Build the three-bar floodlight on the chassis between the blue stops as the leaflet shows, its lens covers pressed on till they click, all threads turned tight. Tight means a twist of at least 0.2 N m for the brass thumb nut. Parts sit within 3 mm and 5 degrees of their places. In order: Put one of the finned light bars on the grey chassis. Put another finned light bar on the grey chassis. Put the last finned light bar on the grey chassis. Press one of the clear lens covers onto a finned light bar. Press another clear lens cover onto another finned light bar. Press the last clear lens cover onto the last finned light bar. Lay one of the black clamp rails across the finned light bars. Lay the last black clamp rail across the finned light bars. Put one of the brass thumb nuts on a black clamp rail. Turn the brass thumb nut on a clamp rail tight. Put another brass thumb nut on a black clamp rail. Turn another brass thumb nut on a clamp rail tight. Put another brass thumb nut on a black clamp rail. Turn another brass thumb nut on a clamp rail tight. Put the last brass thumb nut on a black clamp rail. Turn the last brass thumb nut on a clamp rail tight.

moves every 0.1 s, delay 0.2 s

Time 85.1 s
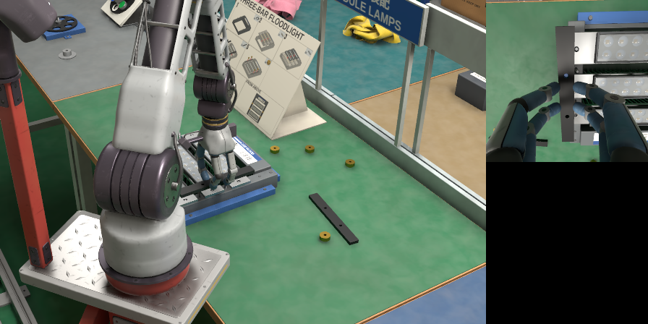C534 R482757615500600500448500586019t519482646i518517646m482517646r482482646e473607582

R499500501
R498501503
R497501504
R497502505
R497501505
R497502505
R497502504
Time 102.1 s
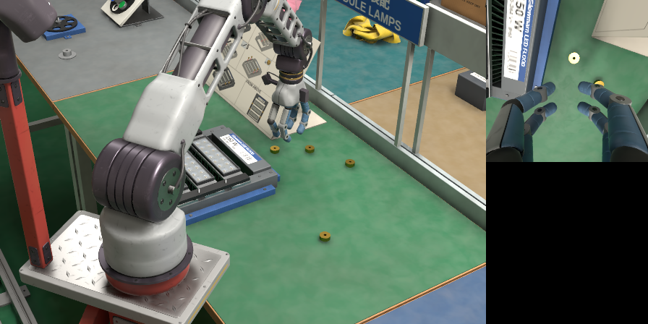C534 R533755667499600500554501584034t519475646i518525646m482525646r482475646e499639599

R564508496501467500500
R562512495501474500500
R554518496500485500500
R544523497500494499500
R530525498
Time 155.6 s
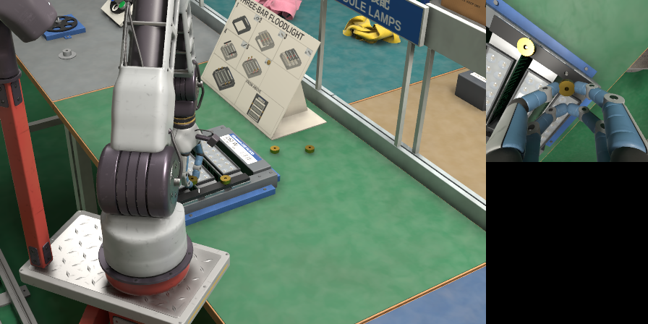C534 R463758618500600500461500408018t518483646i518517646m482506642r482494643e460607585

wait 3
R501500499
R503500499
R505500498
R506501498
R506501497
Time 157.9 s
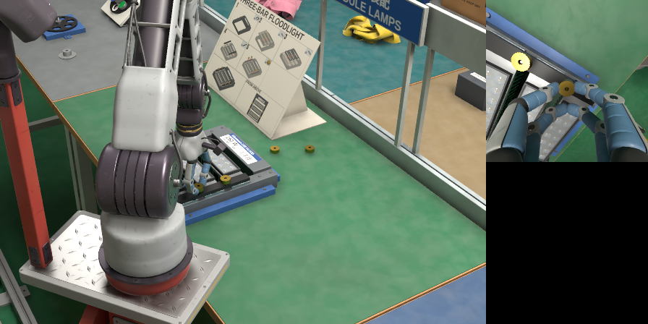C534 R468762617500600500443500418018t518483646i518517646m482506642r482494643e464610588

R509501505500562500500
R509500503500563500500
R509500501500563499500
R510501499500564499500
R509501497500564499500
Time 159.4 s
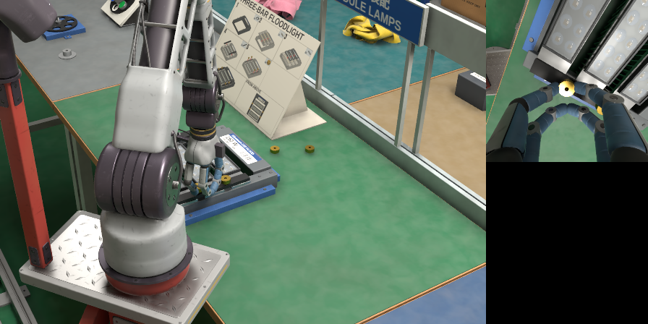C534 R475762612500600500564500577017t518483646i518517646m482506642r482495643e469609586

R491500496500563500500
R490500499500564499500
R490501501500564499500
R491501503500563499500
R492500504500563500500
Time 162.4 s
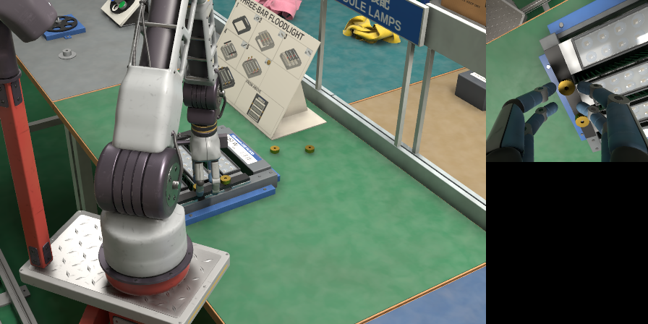C534 R476761616500600500463500593031t518477646i518524646m482523647r482477647e469610586

R493500506500436500500
R492500504500436501500
R490500502500436501500
R490500500500436500500
R490501498500436500500
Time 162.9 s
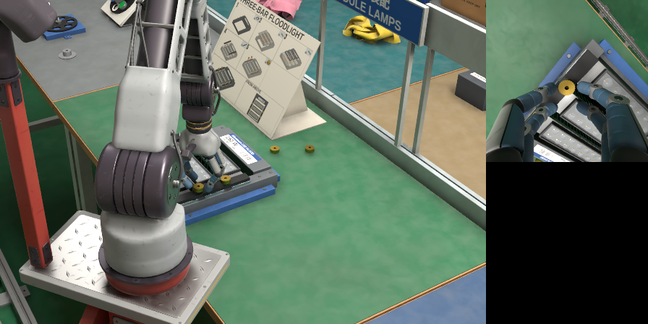C534 R472761619500600500400500508031t518477646i518524646m482523647r482477647e466610587

R491501496500436500500
R492501494500437500500i500499500m500498500r500502500
R494500494500445500500t500504500i500495500m500495500r500505500
R497501494499455500500t500508500m500495500r500505500
R499501496499473500500t500504500i500495500m500495500r500505500
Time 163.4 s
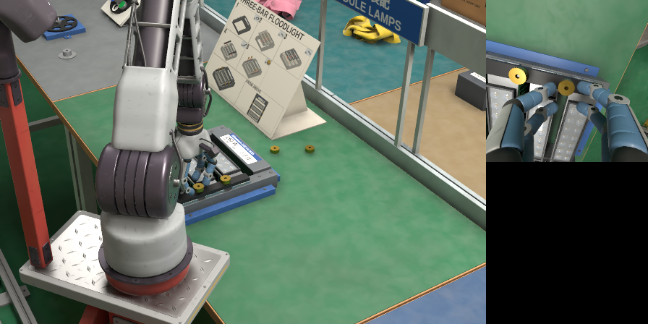C534 R468762617500600500445500417029t518477646i518522646m482522647r482478647e463610587

Rt500504500i500495500m500495500r500505500
Rt501500500i500499500m500499500r500501500
Rt500507498i500490497m500491497r500509497
R500500500t500513495i500481492m500483492r500517492
R500500502500509500500t500517493i500476489m500478489r500522489
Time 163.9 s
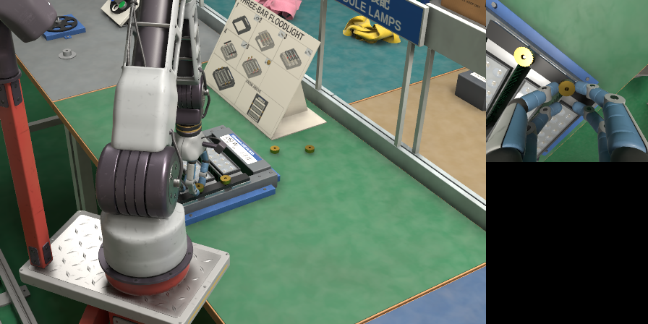C534 R467762616501600500466500406020t519482646i518519647m482515646r482485646e463610587

R501500504500524500500m500485492r500516492
R503500505501540500500t500518493i500476489m500487494r500513494
R506499506501553500500
R507500506500560500500
R509500505500563500500
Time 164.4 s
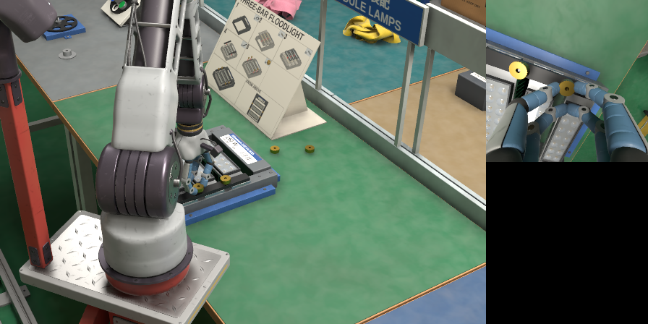C534 R468762618500600500426500433017t518484646i518517646m482505642r482494642e464610588

R509500503500564500500
R510500500500564499500
R509500498500563499500
R508500496500563500500
R508500495500564500500
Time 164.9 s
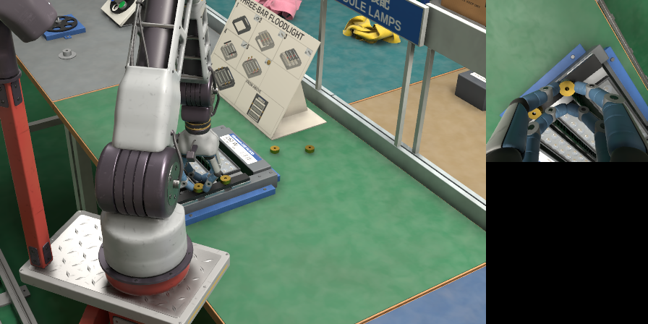C534 R473762619501600500406501535017t518484646i518517646m482505642r482494642e467611588

R507500493500564500500
R505500492500563499500
R503500491500563499500
R500500491500563499500
R498500491501564500500
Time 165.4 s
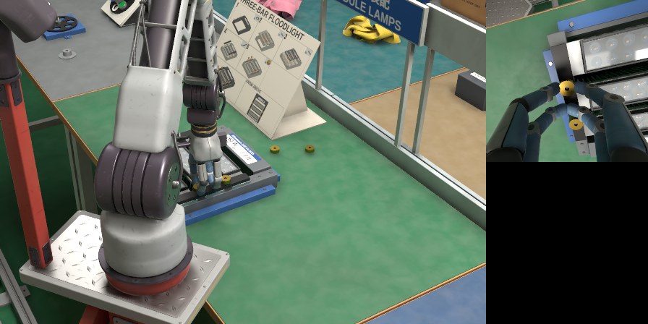C534 R476762615500600499487501599017t518484646i518517646m482505642r482494642e469610586

R496500491501564500500
R495500492500564500500
R493500493500563500500
R492500495500563499500
R491500497500564499500
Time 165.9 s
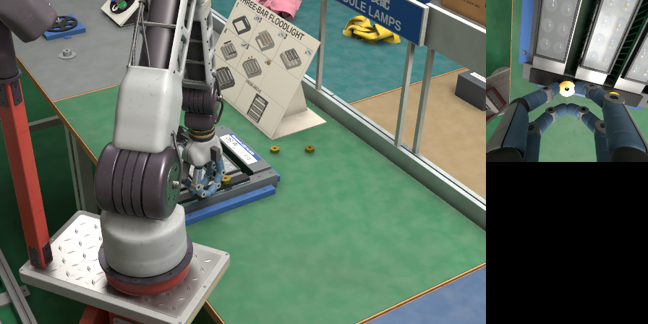C534 R474762611500600500582500557017t518484646i518517646m482505642r482494642e469609585

R490500499500564500500
R490500501500564500500
R491500503500563500500
R492500505500564499500
R493500507500564499500
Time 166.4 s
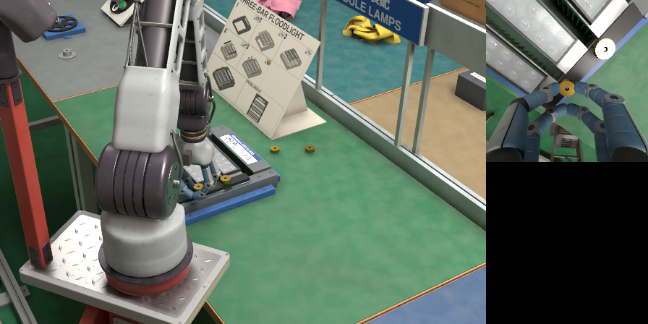C534 R469762611500600500588500453017t518484646i518517646m482505642r482494642e465609586

R495500507500559500500
R497500507500551500500
R498500505500536500500t500509496i500487495m500493497r500507497
R499500503500519500500t500501500i500500501m500499500r500501500
R500499499500499500500t500499500i500501500m500501500r500499500
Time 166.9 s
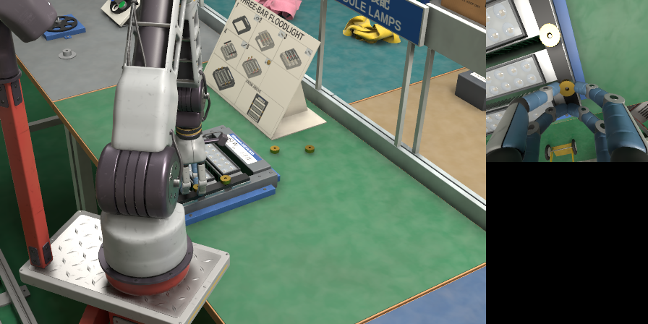C534 R467762614500600500516500401017t518484646i518517646m482506642r482494642e464610587

R501499496500478500500
R502499493500459500500t500499499i500500499m500501499r500499499
R504499493500446500500i500501500
R505498493500439500500t500496499i500504499m500505500r500495500
R507499494500437500500t500494500i500507500m500511503r500489503
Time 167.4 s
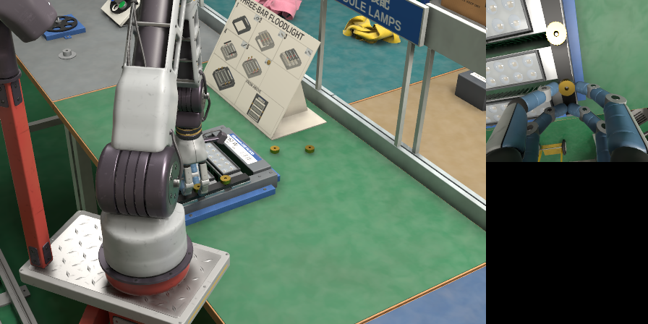C534 R468762612500600500555500417023t518481646i518520647m482508642r482492642e464609586

R509499495500436500500t500496500i500505500m500513503r500488503
R510500497500436501500i500502500m500511503r500490503
R510499500499436501500i500499500r500493502
R509500502500436500500m500504501
R509500504500436500500m500502501
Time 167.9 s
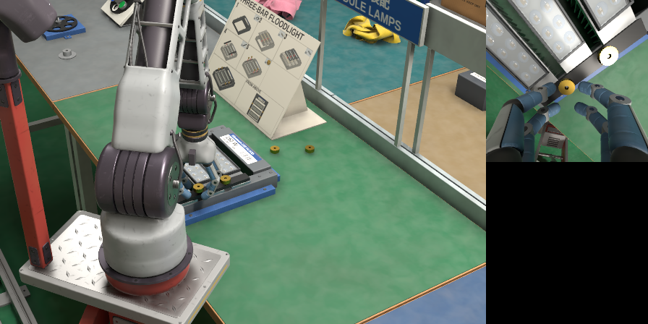C534 R472761610500600500599500511033t518476646i518525646m482521646r482479646e467608585

R508500505500436500500
R507500508500435500500
R505500509500435500500
R503500510499436500500
R500500510499436500500
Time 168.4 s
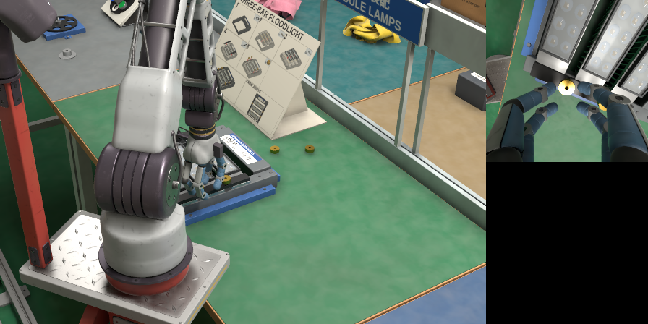C534 R476761613500600500534500594032t518476646i518524646m482523647r482477646e469609585

R498500510500436501500
R496500509500436501500
R495500508500436501500
R493500507500436500500
R492500505500436500500
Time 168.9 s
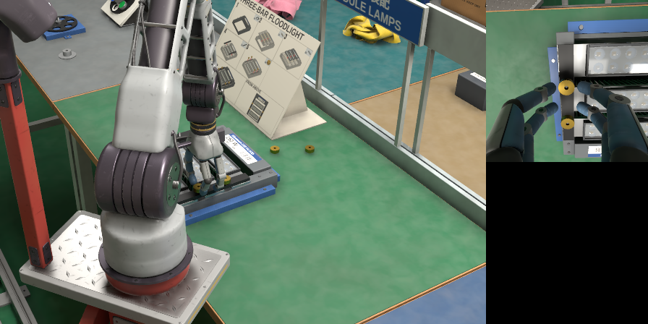C534 R474761618500600500431500573032t518476646i518524646m482523647r482477646e468610587

R490500503500436500500
R490500501500436501500
R490500498500436501500
R491501496500436500500
R492501494500436500500
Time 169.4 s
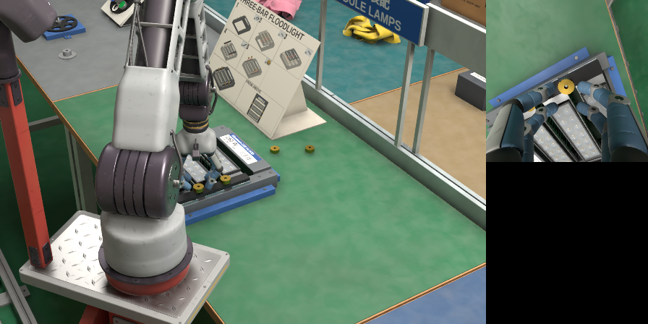C534 R470761619500600500404500471032t518476646i518524646m482523647r482477646e465610587

R493501494500441500500t500502500i500497500m500497500r500503500
R496501494500449500500t500506500i500494500m500495500r500505500
R497501495500464500500t500509500i500491500m500495500
R499500497500482500500t500504500i500496500m500495500r500505500
Rt500499500i500501500m500495500r500505500
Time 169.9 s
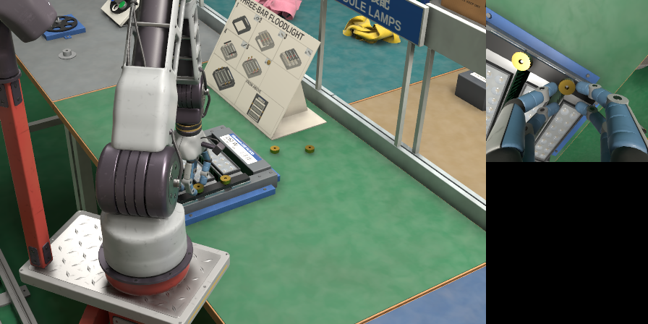C534 R467762616500600500465500406022t518481646i518520646m482520647r482481646e463610587

Rt500503499i500496499m500496499r500503499
Rt500510496i500486495m500488495r500511495
R500500501500503500500t500517494i500477491m500481491r500519491
R501500503500516500500t500518493i500475489m500481491r500519491
R503500505500532500500t500518493i500474489
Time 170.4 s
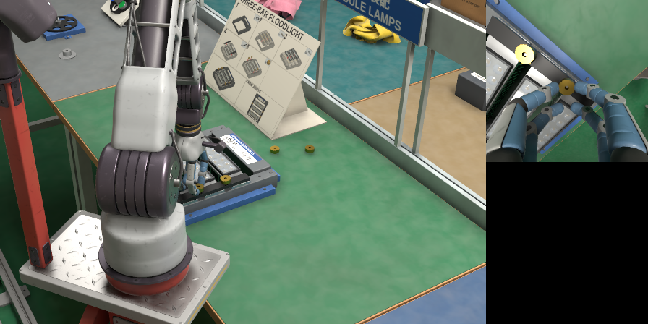C534 R467762616500600500468500405020t518482646i518518646m482507642r482493642e463610587

R505500506500548500500
R506500506500558500500
R508500505500563500500
R509500504500564500500
R510500501500564499500
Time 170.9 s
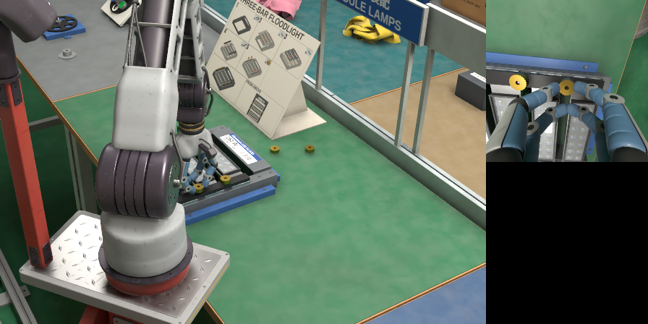C534 R469762619500600500410500457018t518483646i518517646m482505642r482494642e465611588

R510500499500564499500
R509500497500564500500
R508500495500564500500
R507500493500564500500
R505500492500564499500
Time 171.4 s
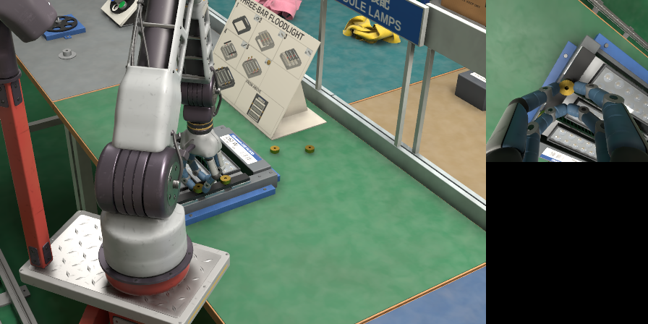C534 R474762618500600500421500561018t518483646i518517646m482505642r482494642e468611587

R504500491500564499500
R501500491500563500500
R499500490500564500500
R497500491500564500500
R495500491500564499500
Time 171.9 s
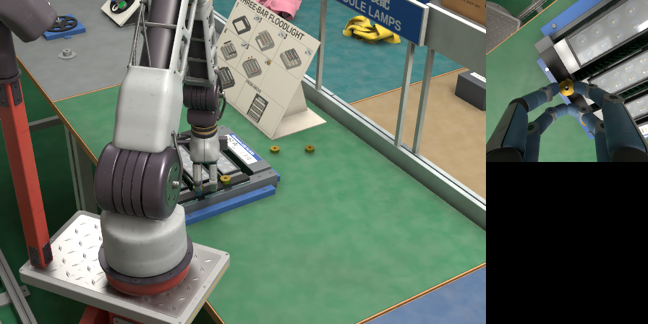C534 R476762614500600500519500598018t518483646i518517646m482505642r482494642e470610586

R493500493500564499500
R492500494500564499500
R491500496500564500500
R490500498501564500500
R490500500500564500500
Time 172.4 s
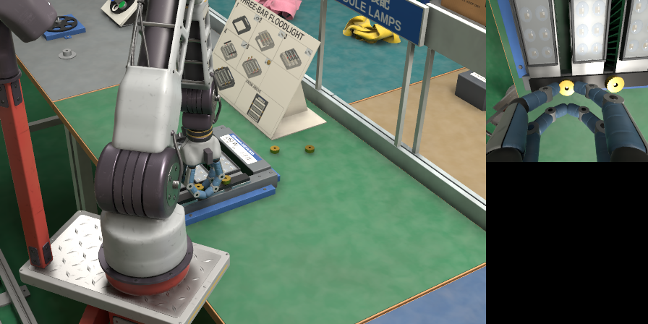C534 R473762610500600500596500527018t518483646i518517646m482505642r482494642e468609585

R490500503500564499500
R491500505500564499500
R492500506500564499500
R494500508500563500500
R496500508500555500500
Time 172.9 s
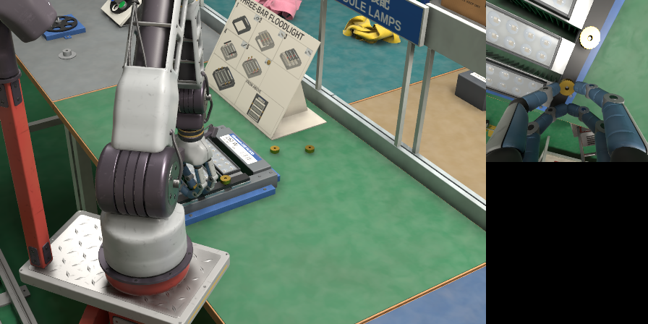C534 R468762611501600500568499427018t518483646i518517647m482505642r482494642e464609586

R498500507501545500500t501513495i499481492m500491496r500509496
R499500504501528500500t500504499i500493498m500497499r500503499
R500500502500510500500t500499500i500500501m500501500r500499500
R500499498500487500500i500501500
R501499495500468500500t500499500
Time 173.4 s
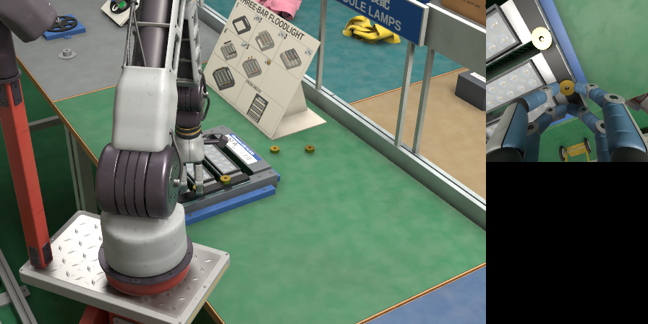C534 R467762614500600500510500401020t518482647i518519647m482506643r482493642e463609587

R503499493500452500500i500500499m500501500r500499500
R505499492500442500500t500498499i500502499m500503500r500497500
R507499493500437500500t500495500i500505500m500510502r500491502
R508499494500436500500i500504500m500512503r500488503
R509500496499436500500t500498500i500502500m500511503r500489503
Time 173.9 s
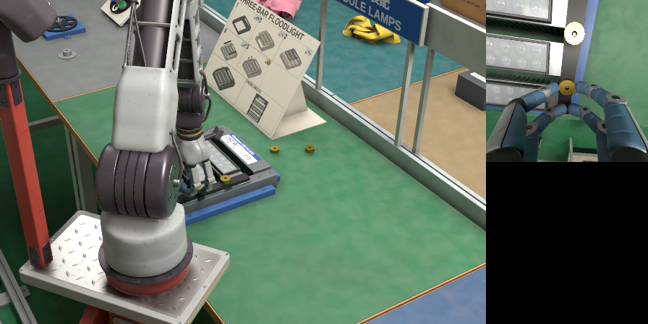C534 R469761611500600500579500438026t518479646i518522647m482510643r482490643e465608585

R510500498499436501500m500508502r500492502
R510500501500436501500r500495502
R510500503500436501500m500503501
R509500505500436500500
R508500507500436500500
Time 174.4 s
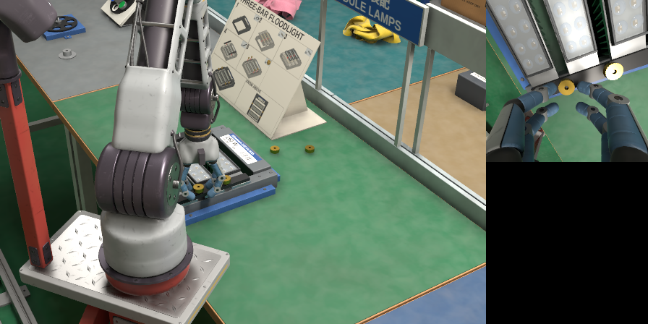C534 R473761610500600500590500543030t518477646i518524647m482522646r482477646e468608585

R505500508500436500500
R504500509500436500500t501499500
R502500509500436500500
R500500510500436501500
R497500510500436501500
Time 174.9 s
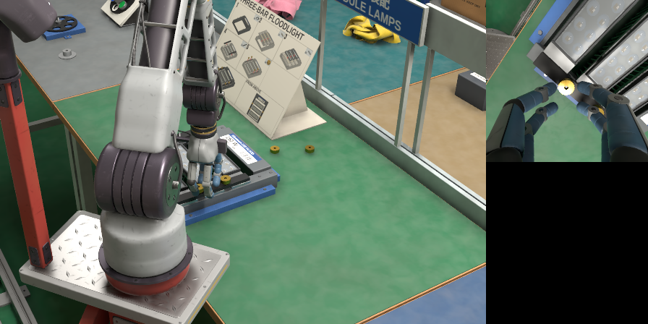C534 R476761614500600500503500600031t519477646i518524647m482523646r482477647e470609585

R495500509500436500500
R493500508500436500500
R492500506500436500500
R491500504500436500500
R490500501500436500500
